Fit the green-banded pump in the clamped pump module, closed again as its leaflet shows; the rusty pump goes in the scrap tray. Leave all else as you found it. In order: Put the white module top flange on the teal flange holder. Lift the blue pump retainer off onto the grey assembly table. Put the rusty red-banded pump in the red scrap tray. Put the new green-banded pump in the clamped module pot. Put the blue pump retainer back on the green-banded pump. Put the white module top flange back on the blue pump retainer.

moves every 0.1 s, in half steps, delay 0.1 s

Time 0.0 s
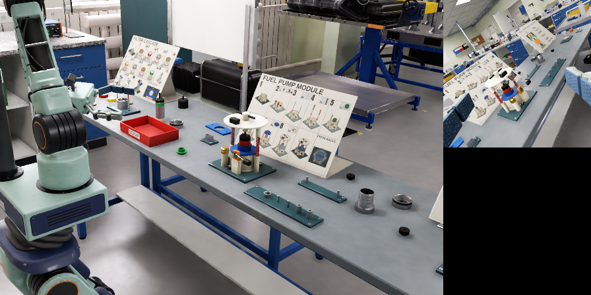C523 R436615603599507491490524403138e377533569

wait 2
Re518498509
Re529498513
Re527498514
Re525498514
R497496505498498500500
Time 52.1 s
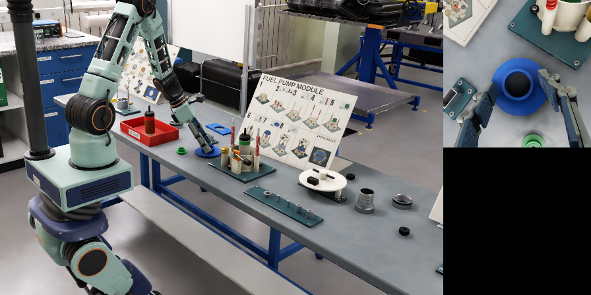C523 R494671659552585502504500400070e444538612

hold
R500500500
R500500500500500500460
R500500500500500500460
R500500500500500500460
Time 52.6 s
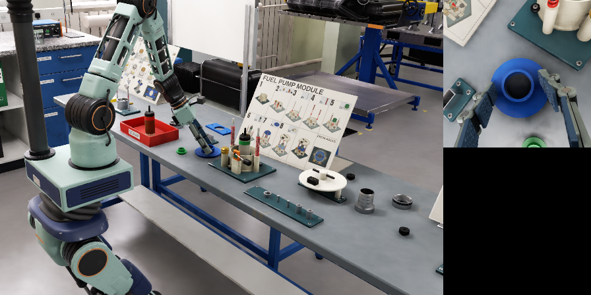C523 R495672659552585502504500400066e444538612

R500500500500500500460
R500500500500500500460
R500500500500500500490
R500490500500500500490
R500468500500500500490
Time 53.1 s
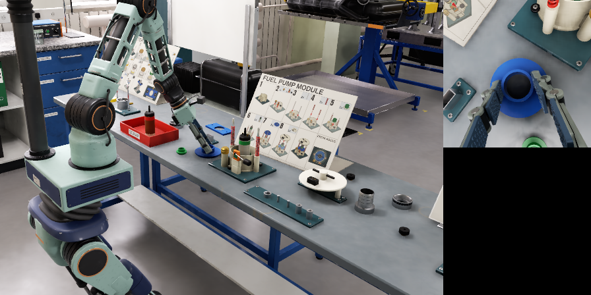C523 R495671659552585502504500400048e444538612

R500452498
R500450498
R500460500
R500474502
R500486502
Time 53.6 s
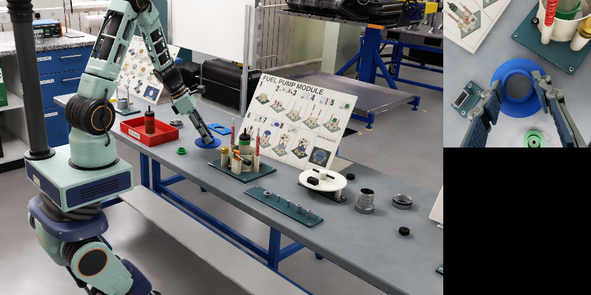C523 R495661659552585502504500400048e441533605

hold
R500498500
hold
hold
R504478497
R507450493
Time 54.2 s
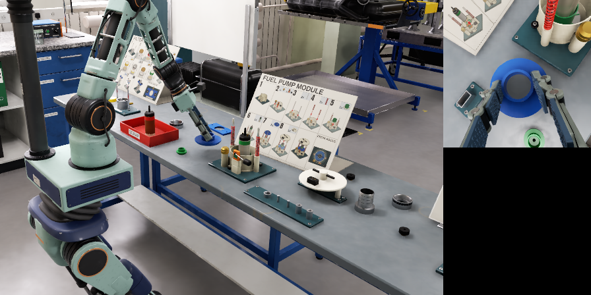C523 R495659659552585502504500400048e439532602

R512420488
R518402485498502500500
R523396482498506500500
R530400476500512500500
R543418466500522500500
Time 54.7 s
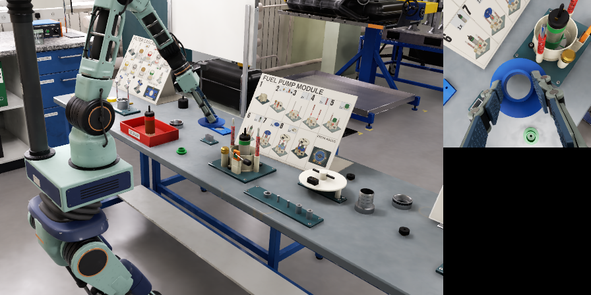C523 R500635655552585501501500400048e431525588

R553438456500532500500
R557466454498538500500
R555484454498540498500
R553498456500538498500
R553500456500538498500
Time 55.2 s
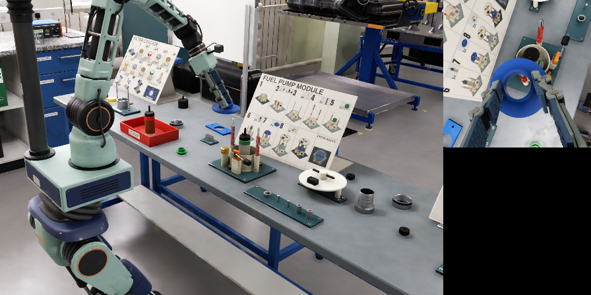C523 R512623645550586486473500404048e433526588

R551502457500538498500
R548504459500536498500
R539510467500528500500
R530516474500522500500
R518516485500512498500
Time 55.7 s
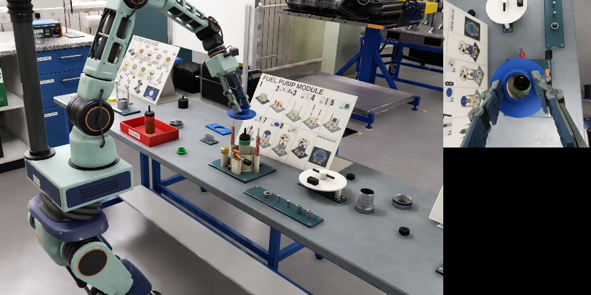C523 R525624634542586470443500418048e443530593

R509514492
hold
hold
hold
R500520502
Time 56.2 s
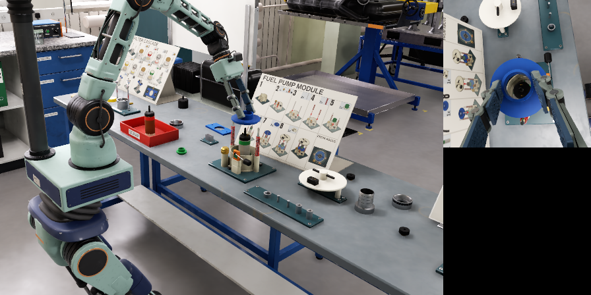C523 R528627631542585468439500421048e445531594

R500540502
R500556502
R498558502
R500552502
R500544500
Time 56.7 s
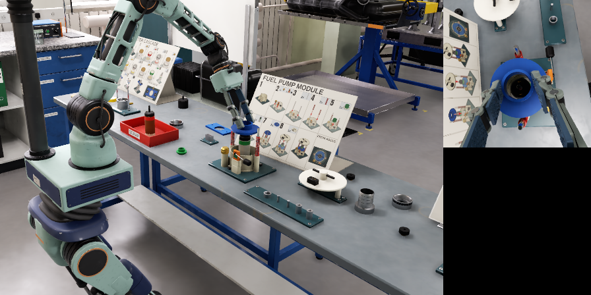C523 R528639632542585468439500421048e450534599

R500538498
R500536500
R500542500
R500544500
R500536500
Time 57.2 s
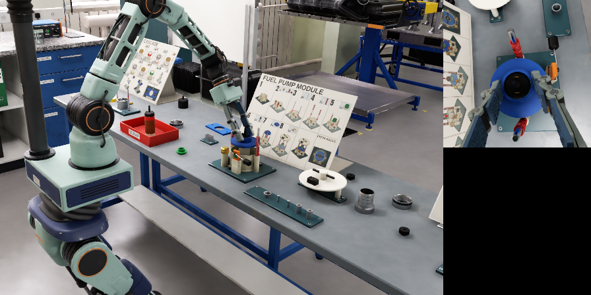C523 R528650632541585468439500421048e453537602

R498528500
R498524500
R500522500
R500524502
R500528502
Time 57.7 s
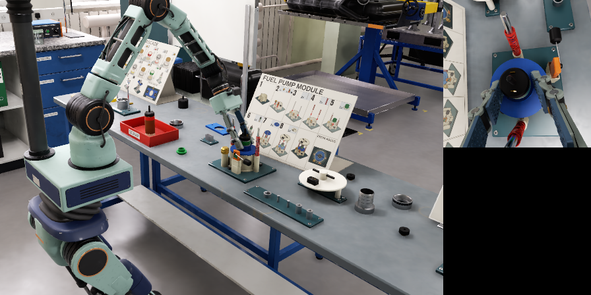C523 R528656631542585468439500421048e455539605

R501528504
hold
hold
R501516504
R501506504
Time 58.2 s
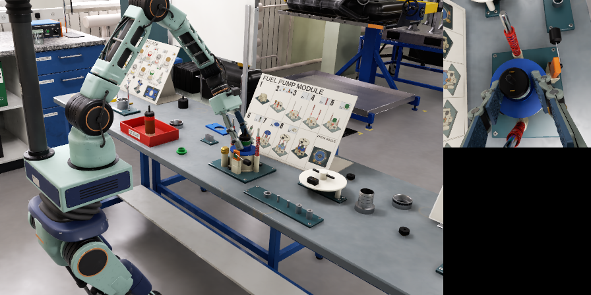C523 R528656631543584467439500421048e455539605

R501500504
R501494504
hold
hold
R501494504500500502518
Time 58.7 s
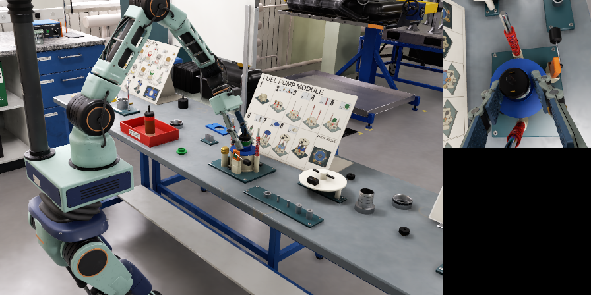C523 R528656631542585468439500421048e454539604

hold
hold
R500498500
hold
hold
R500490500
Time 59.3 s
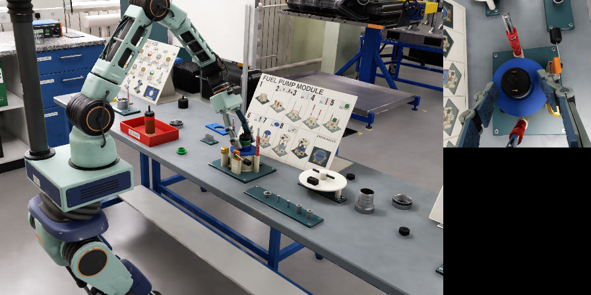C523 R528655632541585468439500421066e455539604

R500470500
R500442500
R500416500
R502402498
R505400495
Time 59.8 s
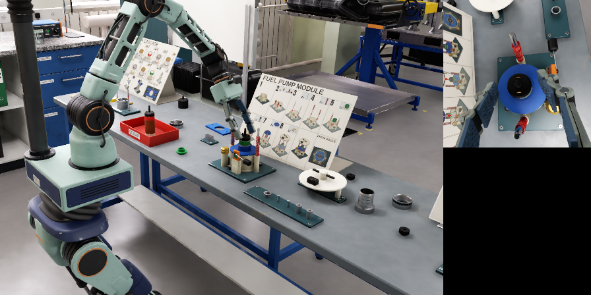C523 R528641632541585468439500421066e449533598

R525418481500500500497
R554452462500498500500
R578482446498496500496
R585500441498496498500
R587504440500496498500
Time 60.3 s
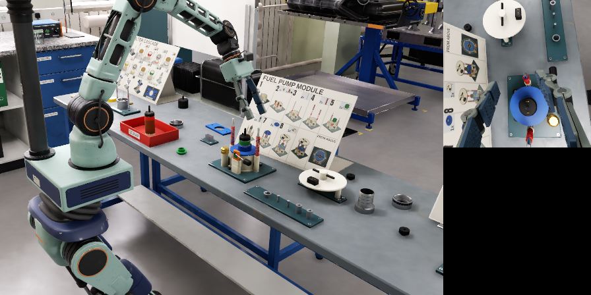C523 R541626622542585469440500420062e450532592

R585504441500496498500
R587504440500496498496
R585506441500496498500
R585510441500496498500
R583518443500496498497
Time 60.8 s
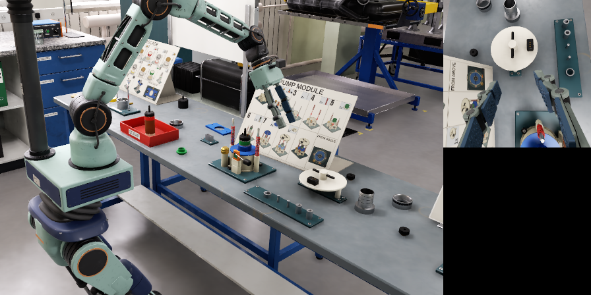C523 R565627606543585470443500418058e463538589

R578534448500496498494
R567552454500496498500
R551556465
R533546478
R518532489
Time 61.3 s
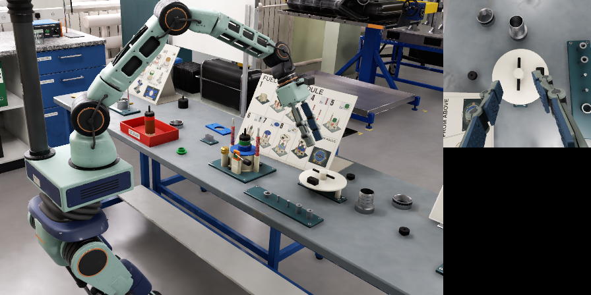C523 R582637594544585471445499416052e474546587

R509520494
R504512497
hold
R500502500
hold
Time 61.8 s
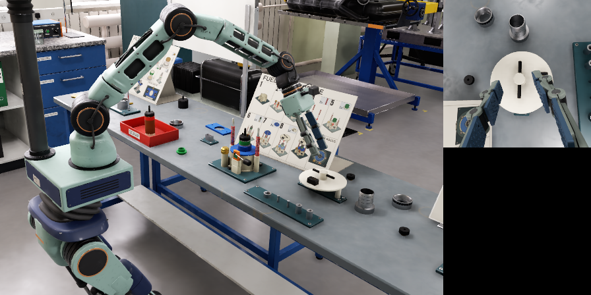C523 R584643592545585471445500416052e477549587

R500500500
R502510498500500500497
R507528495
R515552491500500500496
R519570491
R516570489
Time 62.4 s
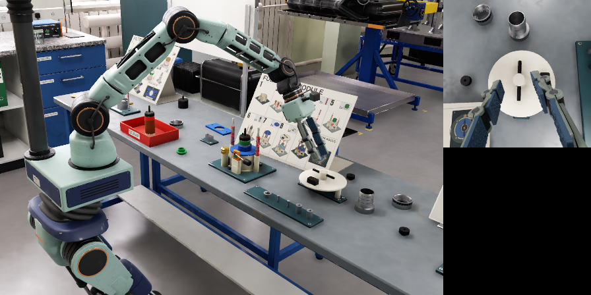C523 R587651591544585471445500416047e481554588

R513556492
R509536494
R506522497
R504512497
hold
